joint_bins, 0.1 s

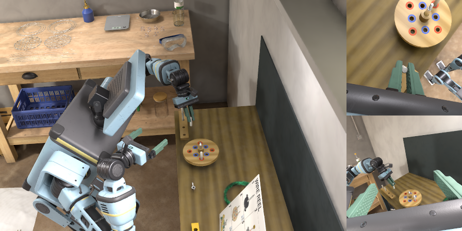R joints 95 30 -5 139 -94 76 20, 387 -100 388, 39 92 -7, 92 -38 4, 110. L joints 90 88 -41 130 -79 77 -5, 422 336 122, 30 -32 -90, -74 -68 -1, 10. Torso joints 303. Camera 802 -1115 1375, -24 74 -63, 96 26 -6

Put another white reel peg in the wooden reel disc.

128 128 128 128 128 128 128 255 141 109 119 123 116 138 146 14 128
